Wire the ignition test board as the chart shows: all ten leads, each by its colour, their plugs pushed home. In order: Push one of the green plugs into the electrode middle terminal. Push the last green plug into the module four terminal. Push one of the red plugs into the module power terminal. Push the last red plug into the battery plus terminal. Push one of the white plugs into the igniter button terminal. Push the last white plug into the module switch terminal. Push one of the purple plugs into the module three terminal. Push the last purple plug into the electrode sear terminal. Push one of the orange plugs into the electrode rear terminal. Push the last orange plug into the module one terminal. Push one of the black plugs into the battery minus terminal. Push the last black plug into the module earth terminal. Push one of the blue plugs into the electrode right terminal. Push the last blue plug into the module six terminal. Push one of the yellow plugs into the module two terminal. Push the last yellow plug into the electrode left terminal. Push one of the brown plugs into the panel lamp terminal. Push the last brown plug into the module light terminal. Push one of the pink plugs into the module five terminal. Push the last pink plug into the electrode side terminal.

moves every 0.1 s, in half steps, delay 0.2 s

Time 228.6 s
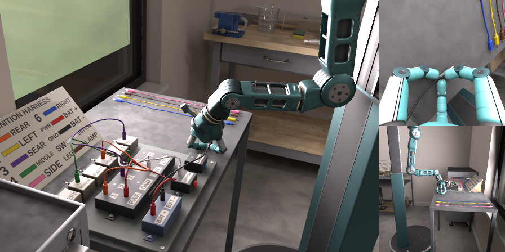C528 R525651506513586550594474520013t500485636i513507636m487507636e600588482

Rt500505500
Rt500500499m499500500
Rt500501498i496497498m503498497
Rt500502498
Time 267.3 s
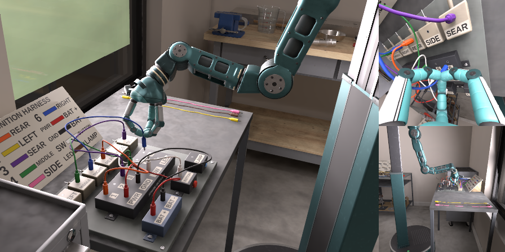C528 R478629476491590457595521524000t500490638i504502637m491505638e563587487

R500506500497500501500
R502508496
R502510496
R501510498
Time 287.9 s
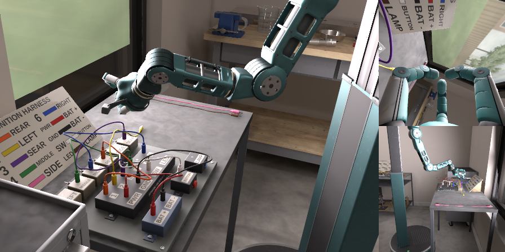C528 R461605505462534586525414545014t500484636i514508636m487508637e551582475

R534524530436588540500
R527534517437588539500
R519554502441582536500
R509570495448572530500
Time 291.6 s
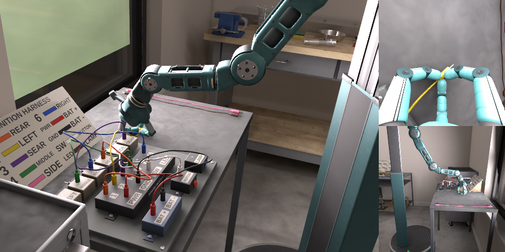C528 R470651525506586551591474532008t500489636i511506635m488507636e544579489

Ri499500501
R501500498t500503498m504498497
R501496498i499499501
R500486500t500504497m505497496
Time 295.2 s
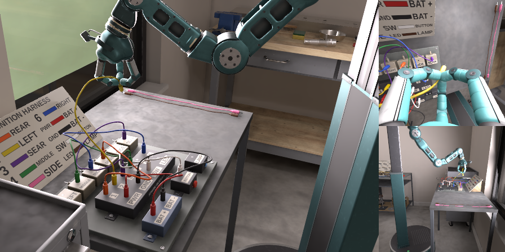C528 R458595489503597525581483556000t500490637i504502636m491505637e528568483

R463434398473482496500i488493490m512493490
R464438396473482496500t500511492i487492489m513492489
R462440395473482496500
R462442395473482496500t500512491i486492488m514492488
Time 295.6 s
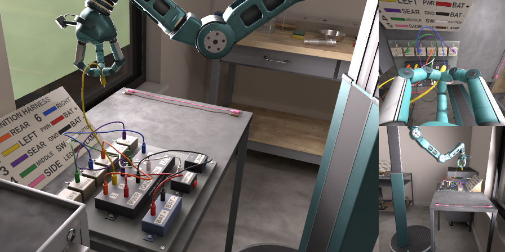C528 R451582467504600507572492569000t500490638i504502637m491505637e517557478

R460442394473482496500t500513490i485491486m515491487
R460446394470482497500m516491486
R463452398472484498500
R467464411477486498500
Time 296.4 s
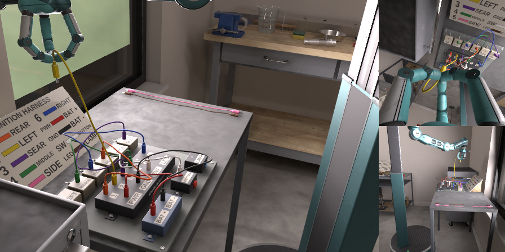C528 R438564428513596476555513583000t500490638i504502637m491505637e503527467

R496514494
R499512497
hold
hold
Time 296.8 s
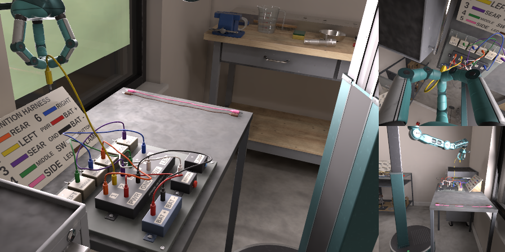C528 R437567425513596474554516583000t500490638i504502637m491505637e503525467

hold
hold
R499506502
R500514500e497510501
R500526500e497524501
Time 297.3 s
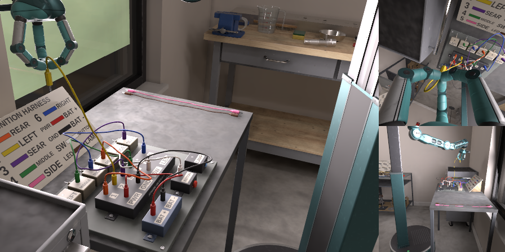C528 R437567425512596474554516583000t500490638i504502637m491505637e503526467

R500534500e498534499
R500542500e500538500
R500542500e500536500
R500538500e500534500
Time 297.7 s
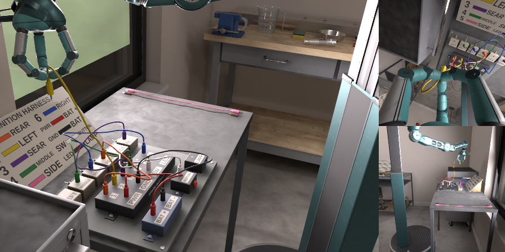C528 R437574425512596474554516583000t500490638i504502637m491505637e503532467

R500534500e497532501
R500534500e499534502
R500534500e499534502
R500532500t500512491i486492488m514492488e499534502
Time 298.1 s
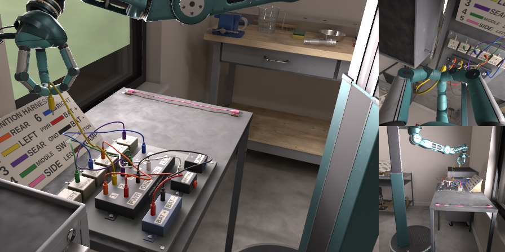C528 R437583425512596474554516583000t500490638i504502637m491505637e503539467

R500532500t500510492i488493490m512493490e499534502
R502534501e497536501
R502534501e497534501
R500532500e498530499
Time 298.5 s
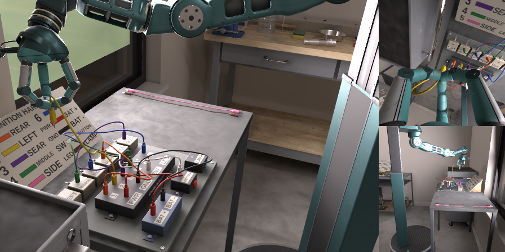C528 R437589425512596474554516583000t500490638i504502637m491505637e503546467

R500532500e497530501
R500532500e498530499
R500528500e497530501
R500530500e497532501
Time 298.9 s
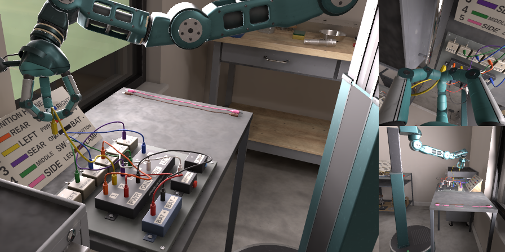C528 R437596425513596474554516583000t500490638i504502637m491505637e503553467

R500532500e498534499
R500536500e500536500
R500534500e500534500
R500532500e500532500
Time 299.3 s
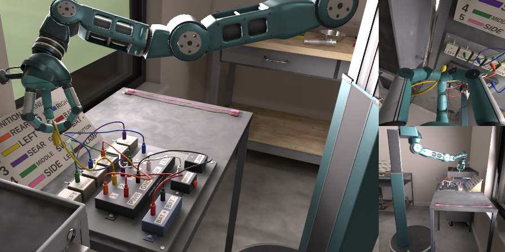C528 R437603425512596474554516583000t500490638i504502637m491505637e503560467

R500532500e500532500
R502532501e497534501
R502534501e497534501
R500532500e498530499
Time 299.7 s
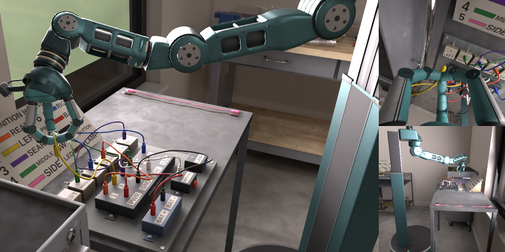C528 R437609425512596474554516583000t500490638i504502637m491505637e503567467

R500530500e497530501
R500532500e498532499
R500532500e498532499
R500532500e498532499
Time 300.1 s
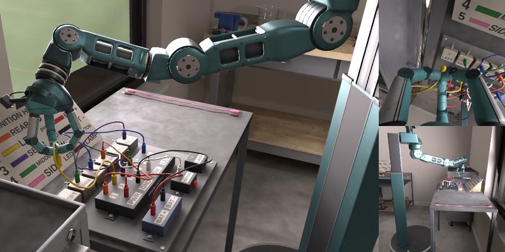C528 R437616425512596474554516583000t500490638i504502637m491505637e503573467

R500532500e498532499
R500532500e498532499
R500532500e498532499
R500532500e498534499
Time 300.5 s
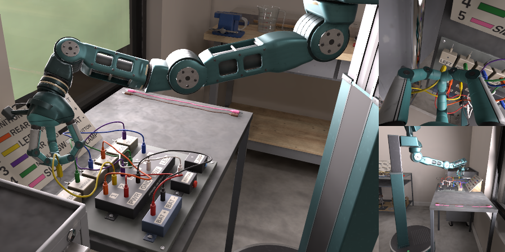C528 R437623425513596474554516583000t500490638i504502637m491505637e503580467

R500530500e498534499
R500522500e497530501
R500510500e497518501
hold
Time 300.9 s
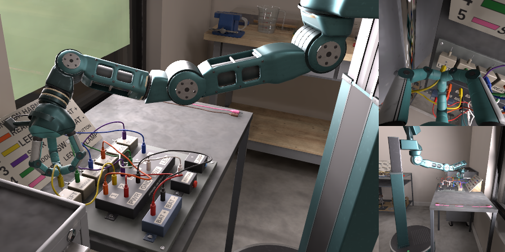C528 R437629425513596474554516583000t500490638i504502637m491505637e503587467

hold
hold
hold
R499504502496500498500
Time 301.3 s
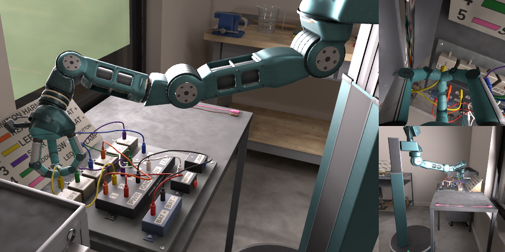C528 R437629425512596474554516583000t500490638i504502637m491505637e503588467

R499506502493500497500
R500506504
R501506503496500498500
R503510499
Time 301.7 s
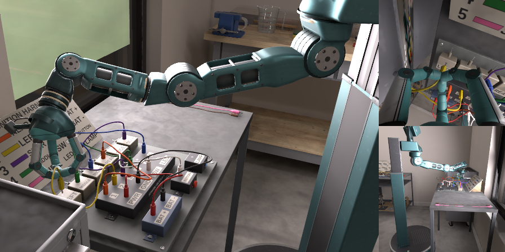C528 R436630426514595471554517582000t500490638i504502637m491505637e503587468

R503510499
R501510498
R500510500
R500510500
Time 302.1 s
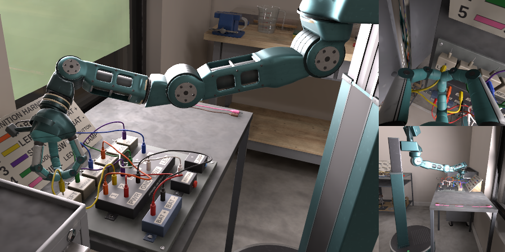C528 R437632426514594470554518582000t500490638i504502637m491505637e503588468

R500512500t500511492i487493489m513493489
R500512500t500512491i486492488m514492488
Rt500513490i485491486m516491486
hold
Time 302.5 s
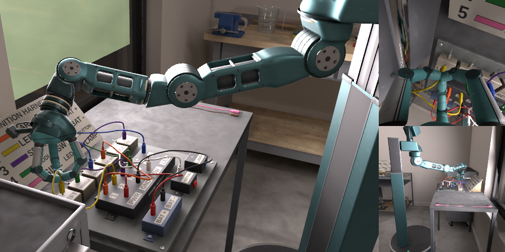C528 R437633426514594470554518582000t500490638i504502637m491505637e503588468

hold
R500514500
R500520500
R500528500
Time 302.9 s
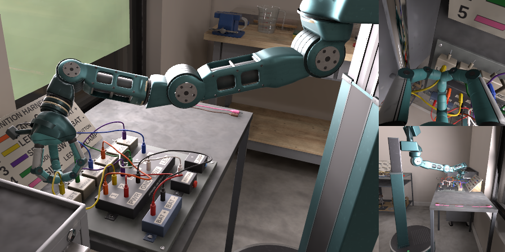C528 R437633426514594470554518582000t500490638i504502637m491505637e503588468

R500534500
R500534500
R500532500
R500534500
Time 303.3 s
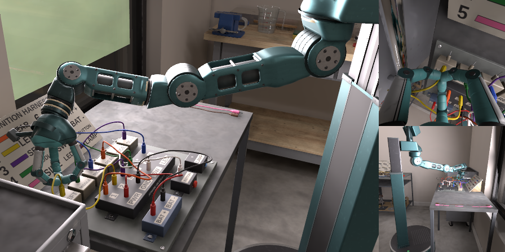C528 R437635426513594469554519582000t500490637i504502636m491505637e503588468

hold
hold
R500518500501500498500t500512491i486492488m515492488
R502502501t500506495i495497494m508496493
R500494500500500500500t500498498i506503499m499500498
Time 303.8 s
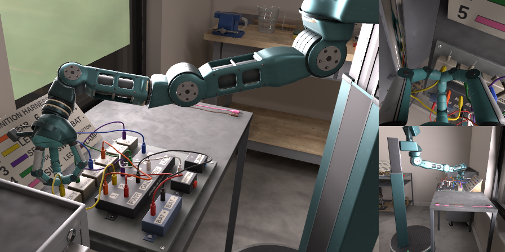C528 R437635426513594469554519582000t500490637i504502636m490505637e503588468

R497484505t500495499i510505500m496502499
R489462523t500495500m496502500
R478448545
R470450557500508500500i502501501m499501501
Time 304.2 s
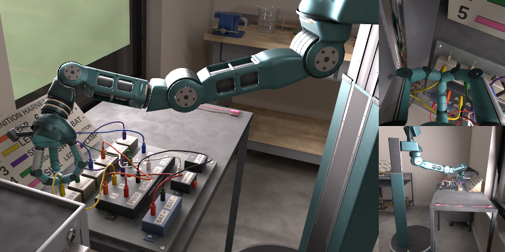C528 R436631427513594469554520582010t500486636i511506635m488507636e503588470

R471458555500516500500
R483476536500514500500
R494488513
hold
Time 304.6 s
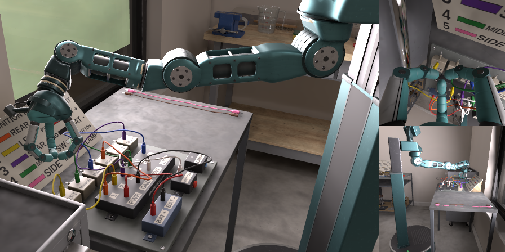C528 R431623437511594468560520578014t500484636i513507636m487508636e500580475

hold
R500502500
hold
hold
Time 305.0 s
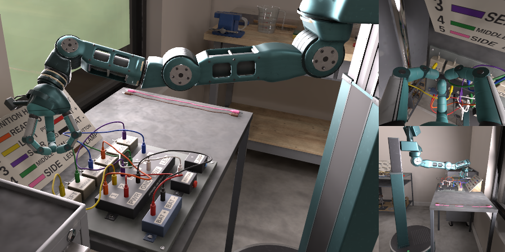C528 R430622438510594468560520577014t500484636i513507636m487508636e500580475

R500502500
hold
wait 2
R500496500
R500490500e500488500
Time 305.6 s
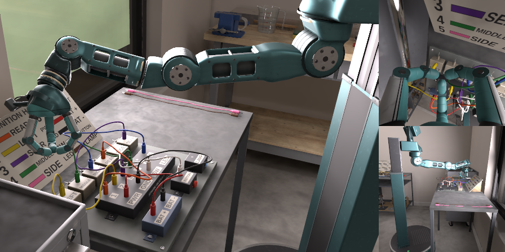C528 R430623438511594468560520577014t500484636i513507636m487508636e500580475

R500478500e500476500
R500468500e500466500
R502458501e500460500
R500448500e500452500
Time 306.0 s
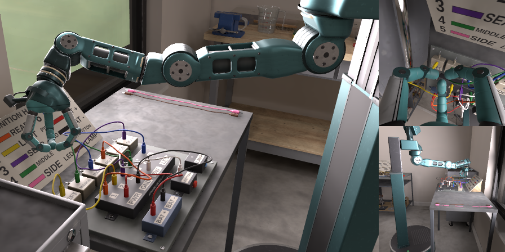C528 R430619438511594468560520577014t500484636i513507636m487508636e500575475

R500440500e500446500
R500444500e500448500
R500452500e500452500
R500456500e500454500
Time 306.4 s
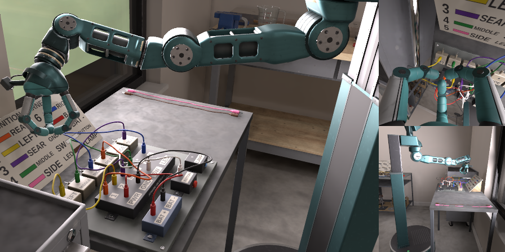C528 R430607438510594468560520577014t500484636i513507636m487508636e500565475

R500456500e500456500
R500458500e500458500
R502458501e500458500
R500456500e500456500
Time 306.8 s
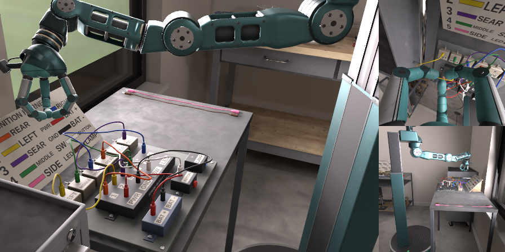C528 R430597438510594468560520577014t500484636i513507636m487508636e500556475

R500458500e500458500
R500458500e500456500
R500454500e500454500
R500456500e500454500
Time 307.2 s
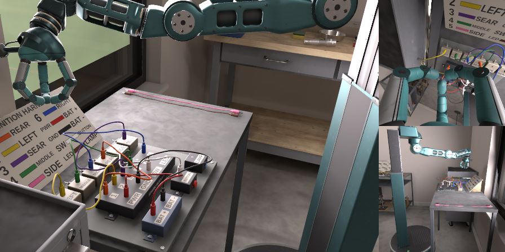C528 R430589438510594468560520577014t500484636i513507636m487508636e500547475

R500456500e500456500
R500458500e500458500
R500458500e500460500
R500462500e500462500
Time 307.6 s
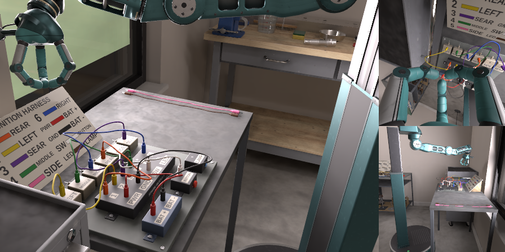C528 R430580438510594468560520577014t500484636i513507636m487508636e500537475

R500468500e500464500
R500478500e502470501
R502490501
hold
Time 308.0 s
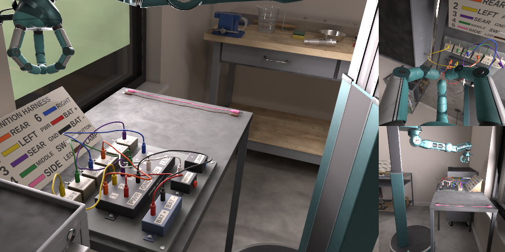C528 R430573438510594468560520577014t500484636i513507636m487508636e500530475

R500500500
hold
hold
R500496504503498504500
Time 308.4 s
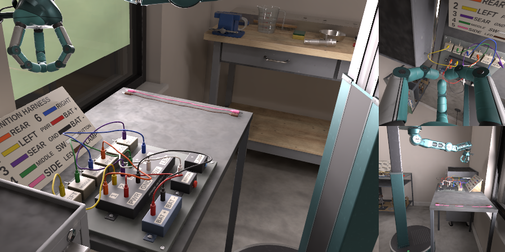C528 R430573438510594468560520577014t500484636i513507636m487508636e500530475

R500492513507496508500
R502498532515490516500
R503504550523484526500
R504514571532476535500
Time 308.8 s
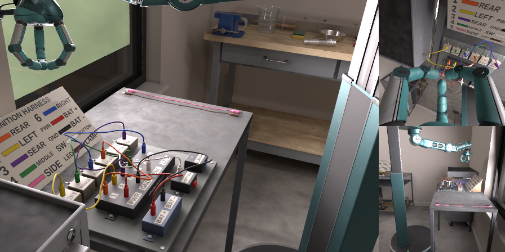C528 R430572442504597475555519581014t500484636i513507636m487508636e501534475

R505520587540470541500
R507526601549462546500
R511532612559456548500
R516536619566448547500
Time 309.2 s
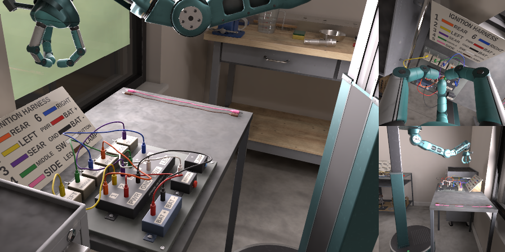C528 R430576459480598498534509594014t500484636i513507636m487508636e506551479

R522542624570442545500
R529544625574436540500
R537546622577430535500
R544546612576428526500
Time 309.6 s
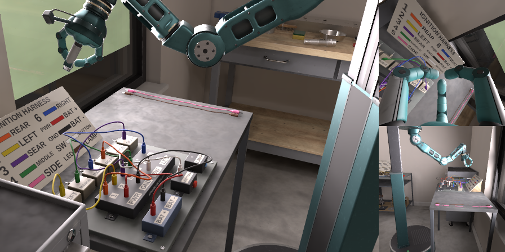C528 R434585488440575528493461592014t500484636i513507636m487508636e519571484

R548546603575428519500
R552546594573426511500
R560544587570426503500
R567542581564426495500
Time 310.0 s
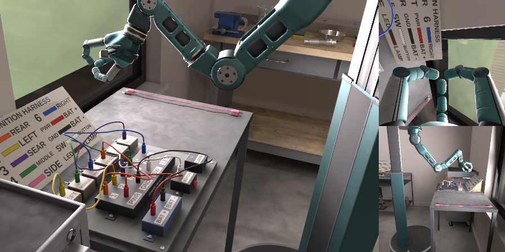C528 R444594510417552522463420547014t500484636i513507636m487508636e536586492

R573542575563424488500
R581542572560424482500
R587542568558424477500
R594542567554424471500
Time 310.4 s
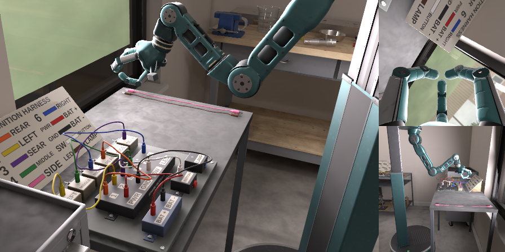C528 R457602523415552502448415493014t500484636i513507636m487508636e548592498

R601542566550422464500
R606540566542426458500
R609538564536430453500
R608536561529432449500
